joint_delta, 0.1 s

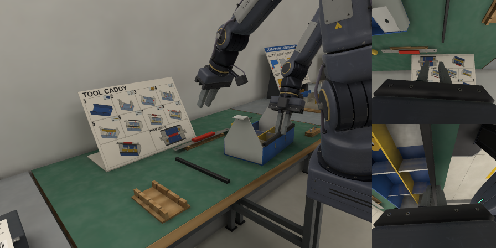R joints -33 38 -21 123 41 28 -118, 348 -26 934, -5 42 -91, -99 -12 0, 11. L joints -53 18 -54 118 -17 21 8, 480 221 1068, 50 3 -86, 7 100 7, 22. Torso joints 576. Base. Camera -103 781 1253, 74 -60 -30, -65 -76 -6

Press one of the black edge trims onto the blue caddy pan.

R508506507500505493493489 L500500500500500501500500
